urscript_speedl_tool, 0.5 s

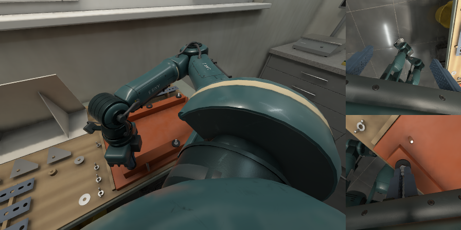R -130 390 207, 0 100 -1, 2 1 100, 6. L -399 192 -275, -1 100 1, -15 -1 99, 110. Base. Head -60 43. Camera 481, 0 68 73, 100 0 0

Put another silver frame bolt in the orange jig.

speedl(in_tool([0.000, 0.000, 0.008, 0.02, 0.00, 0.00]), a=5) # right
rq_move(209) # right
speedl(in_tool([0.000, 0.000, 0.000, 0.00, 0.00, 0.00]), a=5) # left
rq_move(0) # left
set_base([0.000, 0.000, 0.000])
set_head([0.00, 0.00])
